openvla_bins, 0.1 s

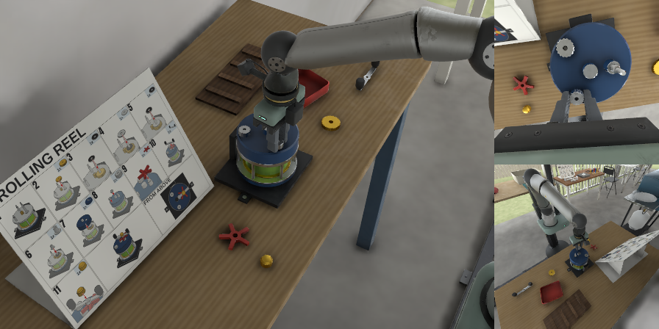R 62 -48 1288, -1 68 74, 60 -59 55, 23. Camera 1056, 1 -68 -74

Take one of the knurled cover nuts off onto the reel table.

128 127 127 128 124 124 0
